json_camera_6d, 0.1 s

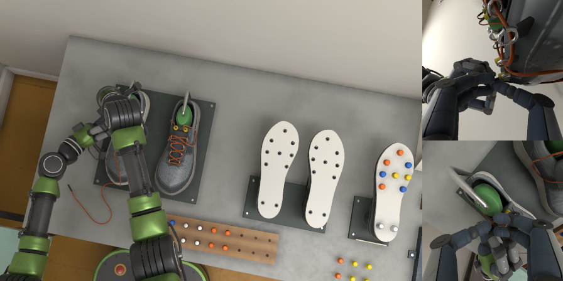R -253 -82 1340, 0 14 99, 65 75 -10, 2, tips 0 -11 129, 12 10 131, -12 8 129. L -259 -73 1337, 84 -52 -14, -13 -45 88, 0, tips 0 9 129, 12 -6 129, -12 -7 130. Base. Camera 1452, -1 -13 -99
{"right": {"position": [-0.253, -0.082, 1.340], "rotation": [0.757, -0.648, 0.087, 0.654, 0.750, -0.103], "gripper": 0.002, "thumb": [0.000, -0.011, 0.129], "index": [0.012, 0.010, 0.131], "middle": [-0.012, 0.008, 0.129]}, "left": {"position": [-0.259, -0.073, 1.337], "rotation": [0.522, 0.727, 0.445, -0.132, -0.447, 0.885], "gripper": 0.000, "thumb": [0.000, 0.009, 0.129], "index": [0.012, -0.006, 0.129], "middle": [-0.012, -0.007, 0.130]}, "base": [0.000, 0.000, 0.000]}

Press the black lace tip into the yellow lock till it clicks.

{"right": {"position": [-0.252, -0.078, 1.348], "rotation": [0.757, -0.648, 0.084, 0.654, 0.749, -0.105], "gripper": 0.009, "thumb": [0.000, -0.011, 0.130], "index": [0.012, 0.009, 0.130], "middle": [-0.012, 0.020, 0.138]}, "left": {"position": [-0.259, -0.075, 1.336], "rotation": [0.523, 0.728, 0.444, -0.133, -0.445, 0.886], "gripper": 0.008, "thumb": [0.000, 0.013, 0.130], "index": [0.012, -0.012, 0.131], "middle": [-0.012, -0.011, 0.131]}, "base": [0.000, 0.000, 0.000]}
